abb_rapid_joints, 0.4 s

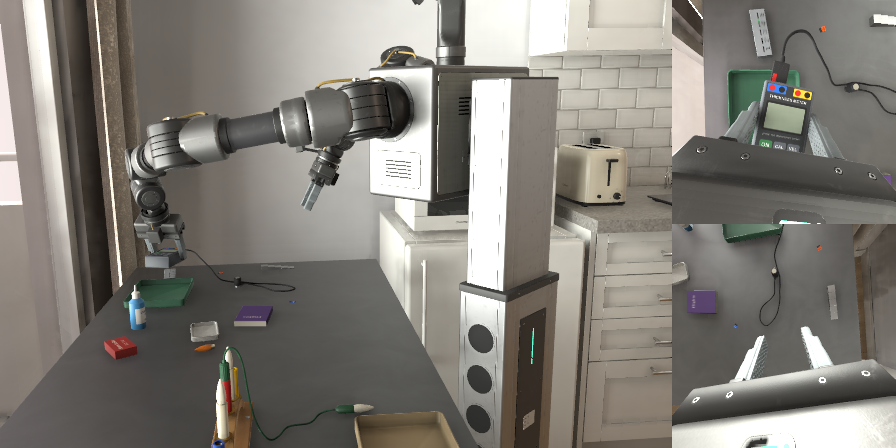R joints 108 6 -118 110 -40 -10 -47, 497 42 219, 24 38 -89, 85 -53 0, 48. L joints 77 48 -91 67 -53 11 58, 655 386 115, 30 -36 -88, -78 -62 -1, 65. Torso joints 779. Base. Camera -811 1160 523, 71 -67 -21, -69 -73 -2
T_ROB_R: MoveAbsJ [108.0,6.0,-117.9,109.7,-40.3,-10.0,-46.6], vmax, fine, tool0;
T_ROB_R: g_MoveTo 47.7;
T_ROB_L: MoveAbsJ [77.2,47.9,-90.8,66.5,-52.9,11.1,58.1], vmax, fine, tool0;
T_ROB_L: g_MoveTo 64.6;
Set_torso [779.4];
Set_base [0.0,0.0,0.0];

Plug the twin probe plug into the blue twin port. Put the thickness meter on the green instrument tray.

T_ROB_R: MoveAbsJ [108.0,6.0,-118.0,109.8,-40.3,-10.1,-46.6], vmax, fine, tool0;
T_ROB_L: MoveAbsJ [68.7,47.2,-87.5,60.3,-43.4,9.1,62.2], vmax, fine, tool0;
T_ROB_L: g_MoveTo 54.2;
